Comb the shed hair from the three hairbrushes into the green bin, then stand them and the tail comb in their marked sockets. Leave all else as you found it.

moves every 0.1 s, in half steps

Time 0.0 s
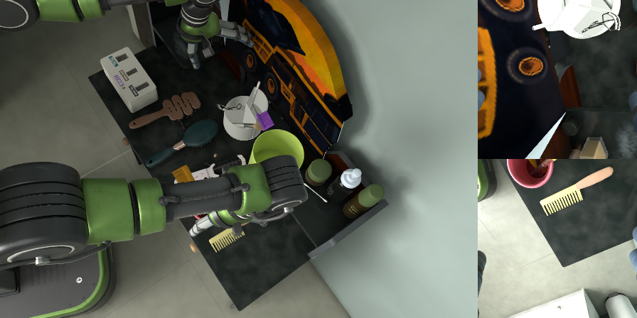C567 R511701297500600500597500523126t500425646i512574647m488574647e450615279 L505696402547588511415548480126t500575645i512426647m488426647e410634379

R494496499t500501500i500499500m500499500 L496498498t500499500i500501500m500501500
R502490501502494496500t500509500i500491500m500491500 L491498495499494497500t500491500i500509500m500509500
R517484507506484489500t500512500i500488500m500488500 L481498490496486495500t500488500i500512500m500512500
R534472516510464481500t500511500i500489500m500489500 L460496481490470490500t500489500i500511500m500511500
R552462525513442471500t500510499i500490499m500490499 L437492473483452484500t500489500i500511500m500511500
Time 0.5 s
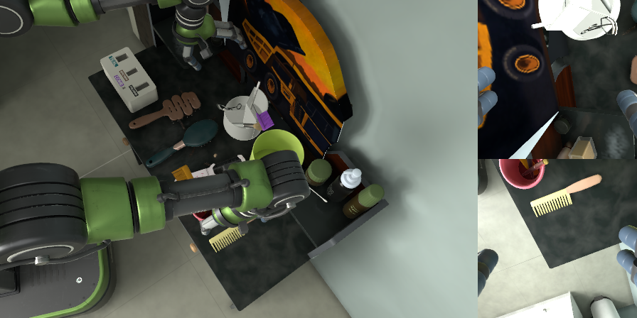C567 R516699299506600504594493534106t500438646i512561647m488561647e449616279 L502696400548587513419550470107t500563646i512439647m488439647e406637378

R552458534514424465500t500511500i500489500m500489500 L416484467478438482500t500489500i500511500m500511500
R537460540512414461500t500511500i500489500m500489500 L403474465475432480500t500489500i500511500m500511500
R513462543506410463500t500501500i500499500m500499500 L393464463470430480500t500493500i500504500m500504500
R488466544501406464500t500507500i500495500m500495500 L385456464466428482500t500494500i500505500m500505500
R460466542496404469500t500503500 L381450464466430484500t500498500
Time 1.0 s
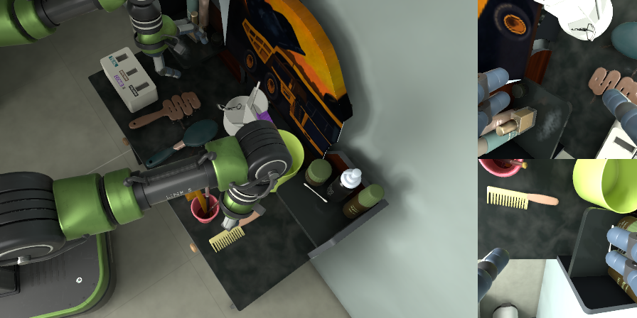C567 R521692307523595520554471579084t500449646i512550647m488550647e438629280 L483690394552583521450549429083t500550646i512450647m488450647e383651373

R434464540491404470500t500504500 L380446466465432486500t500497500i500504500m500504500
R412456537486404475500t500504500i500497500m500497500 L379444467463436489500t500493500i500505500m500505500
R394446534482404479500t500514499i500490500m500490500 L381442468460438490500t500484499i500511500m500511500
R384432531477404483500t500503500i500497500m500497500 L381442468461440493500t500496500i500503500m500503500
R376418529474404486500t500498500i500501500m500501500 L382440467460442495500t500505500i500498500m500498500
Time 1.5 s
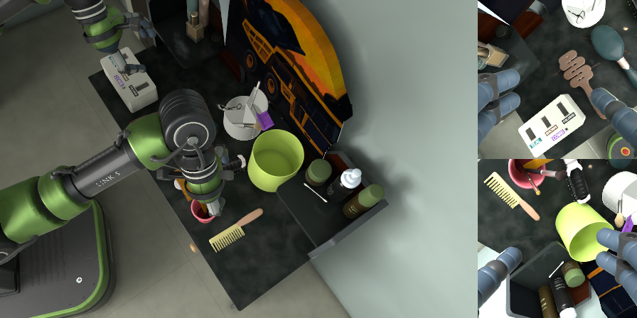C567 R505683314523594526494475597066t500459645i512543647m488543647e416645279 L462680388549584522487532406063t500539646i512459647m488459647e359658368

R381406527470408489500 L386442467461446497500
R392398524471416491500 L393444468462452498500
R415406520473432495500 L410454473468460501500
R439426517480450499500t500499500 L434466479475470500500
R465454511487468500500 L460478486484482500500
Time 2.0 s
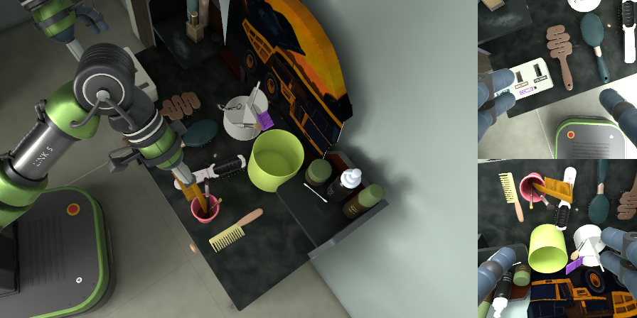C567 R485664319516597518441495581076t500453646i512546647m488546647e404651279 L441670381543589515520507402076t500547646i512454647m488454647e342658362

R483476507 L480488491
L491494495
hold
hold
R496498498
hold
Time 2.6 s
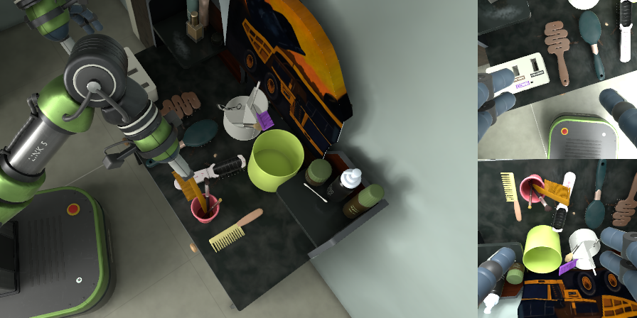C567 R484662320515597517438496578076t500453646i512546647m488546647e404650280 L439669381543589514522505403076t500547646i512454647m488454647e340658361

hold
R496498498 L496498498
R495498497
hold
hold
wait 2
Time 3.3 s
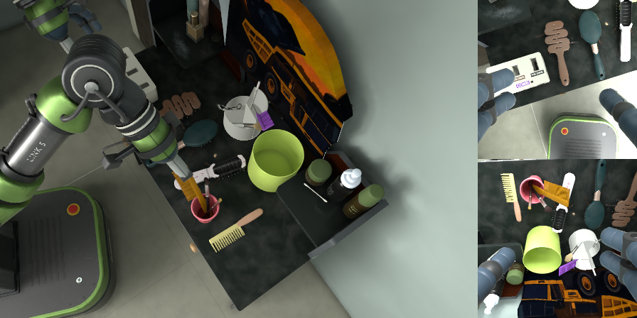C567 R483662319515597517438496578076t500453646i512546647m488546647e404651280 L439669381543589514522505403076t500547646i512454647m488454647e340658361

B501499501
B506495507
B514487517
B524478529
B533470539
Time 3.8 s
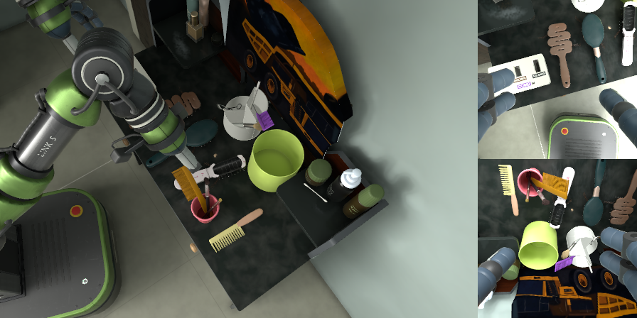C567 R487661323515597517434497575076t500453646i512546647m488546647e412651279 L440668382543589516527505404076t500547646i512454647m488454647e344658358

B540464547
B545461553
B547459556
B547459556
B545461553
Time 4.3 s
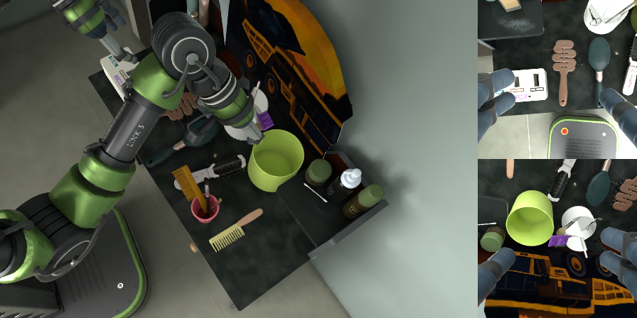C567 R512662337510597520420496560076t500453646i512546647m488546647e445651280 L455669386538589524545505411076t500547646i512454647m488454647e363658344

B540465548
B533471540
B525477531
B516485520
B507494508
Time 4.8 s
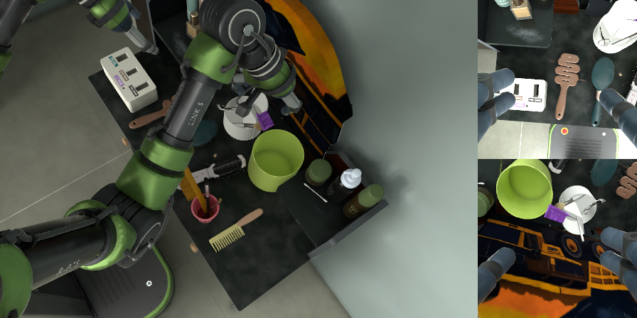C567 R526662351507597521413496549076t500453646i512546647m488546647e467651284 L463669391534589529557505418076t500547646i512454647m488454647e377658336

hold
hold
hold
hold
hold
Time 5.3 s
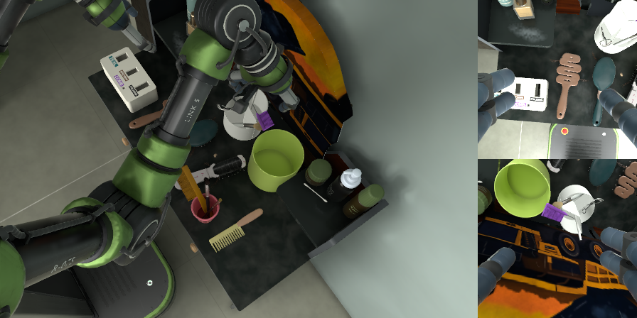C567 R525661351508597521413496549076t500453646i512546647m488546647e467651285 L461669392535589529557505418076t500547646i512454647m488454647e377658336

hold
hold
hold
hold
hold
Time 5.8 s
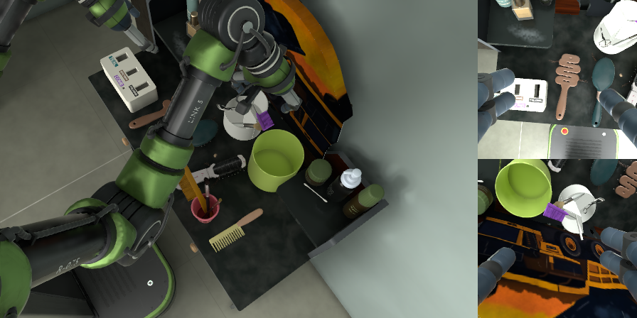C567 R526662351508597521413496549076t500453646i512546647m488546647e467651284 L462669391534589529557505418076t500547646i512454647m488454647e377658336

hold
hold
R500500497 L500500497
R497508497e500510500 L497508497e501510502
R497524497e500524500 L497524497e501526502
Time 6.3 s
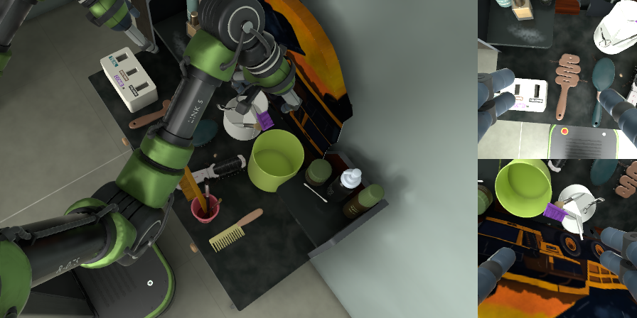C567 R526662351508597521413496549076t500453646i512546647m488546647e467651285 L462669391534589529557505418076t500547646i512454647m488454647e377658336

R497542497e500542500 L497542497e500542500
R499558498e499552498 L499558498e499552498
R499564498e499556498 L500564500e497556497
R499562498e499556498 L500562500e499556498
R499558498e500556500 L499558498e500556500
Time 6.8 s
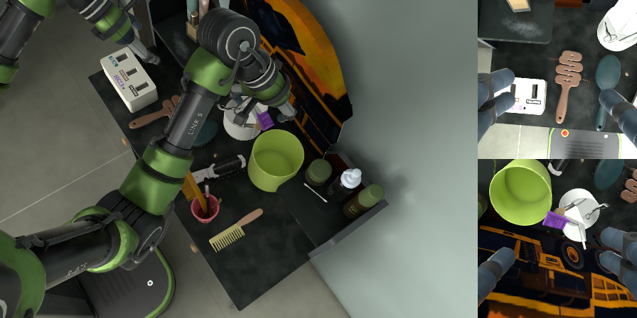C567 R526673351508597521413496549076t500453646i512546647m488546647e467661284 L462680392534589529557505418076t500547646i512454647m488454647e377668336

R499556498e500556500 L497556497e500556500
R499548498e503554503 L497548497e503556503
R499534498e505546506 L499534498e506550508
hold
hold
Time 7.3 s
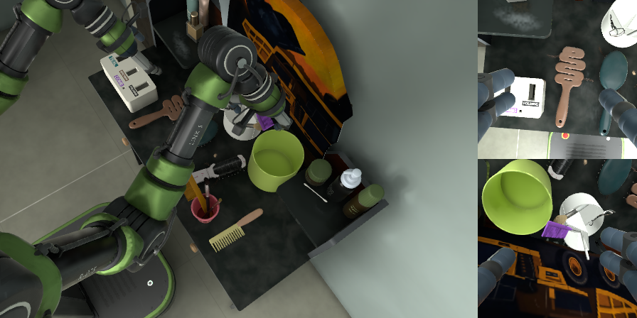C567 R525682351508597521413496549076t500453646i512546647m488546647e467671285 L462689391535589529557505418076t500547646i512454647m488454647e377678336

hold
hold
R499508496507502505500t500504500i500495500m500495500 L501516486497500503500t500496500i500505500m500505500
R503518495516506510500t500511500i500488500m500488500 L507536474494502505500t500489500i500511500m500511500
R514536491530512517500t500512500 L515566453488504510500t500489500i500512500m500512500
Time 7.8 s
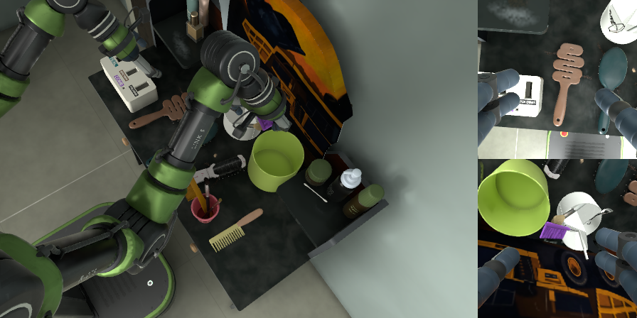C567 R526683351506597524413493550068t500457646i512542647m488542647e467671284 L462691390534590528557505418068t500543646i512458647m488458647e377678336

R525550487542518522500t500512500i500488500m500488500 L524592433483506514500t500488500i500512500m500512500
R534564485550522526500t500512500i500488500m500488500 L531610419480508517500t500495500i500503500m500503500
R541572484554526527500t500512500i500488500m500488500 L535618411481508518500t500493499i500506499m500506499
R541574487556528529500t500507499i500495499m500495499 L537622407483508517500t500496500i500504500m500504500
R538572492555528532500t500503500i500497500m500497500 L535620405486508517500t500495500i500505500m500505500
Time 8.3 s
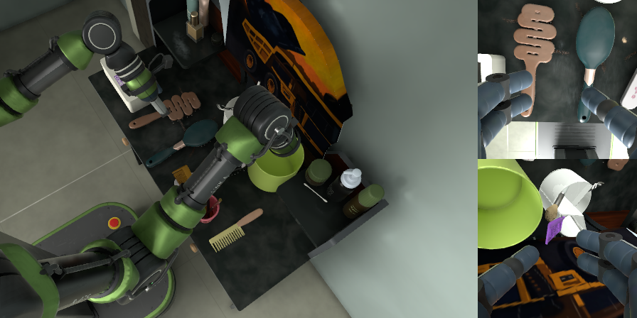C567 R533697350495582557427458554033t500475645i512525647m488525647e466675272 L469715373523596515552501415043t500530646i512471647m488471647e374678337

R527564498553524532500t500506498i500495499m500495499 L531616409487506516500t500493498i500505499m500505499
R518554506549520530500t500513496i500490497m500490497 L527606417490504516500t500484495i500512497m500512497
R509538508539516525500t500502500i500498500m500498500 L521584438492498512500t500500501i500501500m500501500
R504522507527510519500t500496502 L515560459493494511500t500505502
R500510506515506511500 L505534478
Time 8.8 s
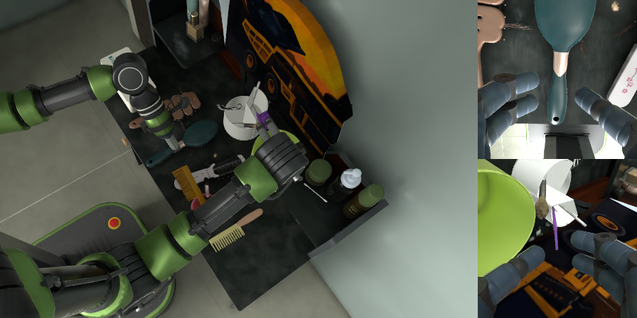C567 R536705352489562578444432546025t500479645i512521646m488521646e465676266 L474733360513599509552501415034t500526645i512475646m488475646e376678340

L501516489497496503500
Rt500499500i500501500m500501500 Lt500501500
L499500498
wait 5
R498500501
hold
hold
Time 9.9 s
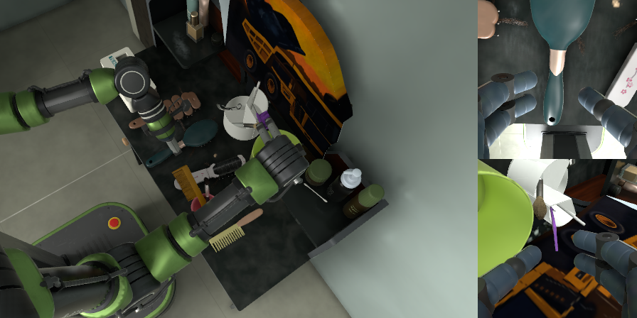C567 R536706352489560579445430546028t500477646i512522646m488522646e465676265 L474734359512599508553500415037t500528646i512474646m488474646e377678340

hold
R497504505501500502500t500504500i500496500m500496500 L501510502500498500500t500496500i500504500m500504500
R496512514t500505500 L503522503t500496499i500502500m500502500
R495522525503502503500t500502500i500499500m500499500 L505540503t500489497i500508498m500508498
R496528535t500505498i500496499m500496499 L507554505t500498500i500502500m500502500
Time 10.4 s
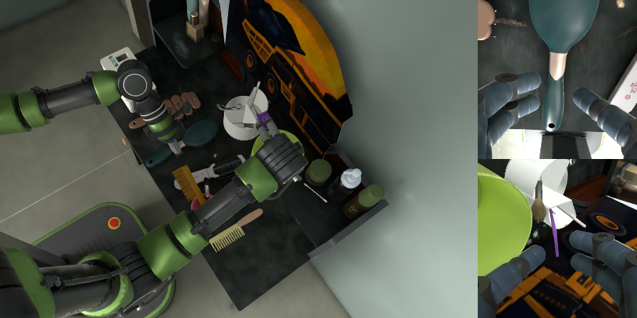C567 R536708355488560579446429545022t500480646i512519646m488519646e465676266 L475738359512599508554500416025t500521644i512479646m488479646e377679340

R495532538t500501500i500498500m500498500 L508560506t500492498i500506499m500506499
R497532537t500505498i500497499m500497499 L507560505t500503501i500498501m500498501
R496526529t500508497i500495498m500495498 L504548505t500503501i500499501m500499501
R497518521t500499501i500501501m500501501 L501534502
Rt500499500i500499500m500499500 L500518500
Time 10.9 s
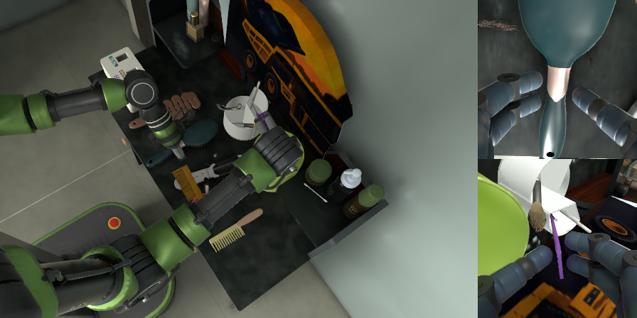C567 R535713361488559580447429545011t500487643i512515645m488515645e466675269 L476748360512599508554500416027t500522645i512478647m488478647e380679341

Rt500495502i500502501m500502501 L500508500
hold
Ri500501501m500501501
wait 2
Rt500504500i500495500m500495500 Lt500496500i500505500m500505500
hold
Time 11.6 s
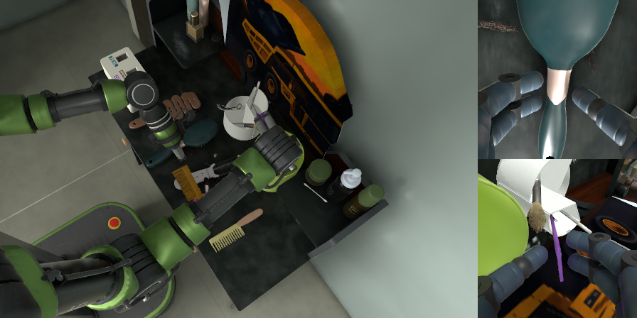C567 R535714362489559580447429545014t500484645i512515647m488515647e467675269 L476749361512599508554500416024t500521645i512480647m488480647e380679341

Rt500504500i500494500m500494500 Lt500496500i500506500m500506500
Rt500504500i500495500m500495500 Lt500496500i500506500m500506500
Rt500504500i500495500m500495500 Lt500496500i500506500m500506500
Rt500504501i500494500m500494500 Lt500501500i500506500m500500499
Rt500504501i500494500m500494500 Lt500492497i500506497m500507497
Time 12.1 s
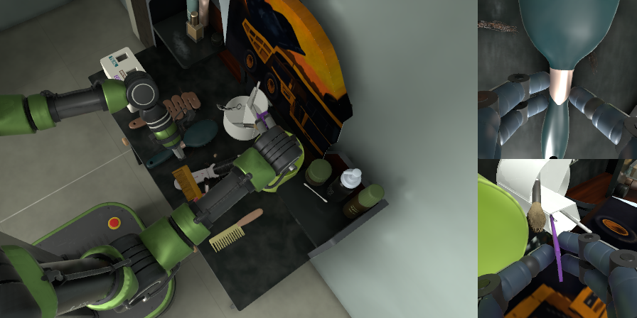C567 R535714362489559580447429545001t500490646i512508647m488508647e467675269 L476749361512599508554500416018t500520646i512486648m488484647e380679341

Rt500505500 Lt500483492i500512494m500513494
Rt500505498i500496498m500496498 Lt500475488i500516492m500518492
Rt500513493i500489494m500490494 Lt500477489
Rt500520488i500483491m500483491 Lt500479490i500517492
Rt500521487i500482491m500482491 Lm500518493
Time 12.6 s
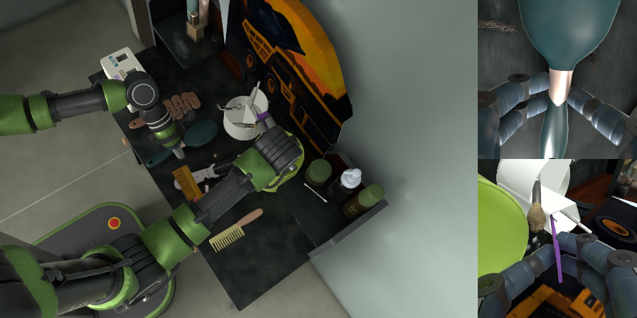C567 R535714362489559580447429545000t500492645i512507647m488506646e467675269 L476749360512599508554500416014t500517644i512486646m488485646e380679341

Rt500521488i500481491
Rm500482491
Ri500481490
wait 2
R499494493
R498488486
R501476473
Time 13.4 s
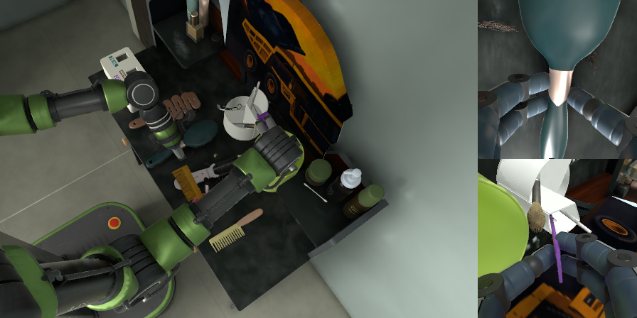C567 R535714361489559580447429545000t500493645i512506647m488506646e466675269 L476749361512599508554500416014t500517644i512486646m488485646e380679341

R501466460
R502456449
R502448441 L497492500506502498500
R503442435 L487462506536518493500
R502438428 L480426517571536485500
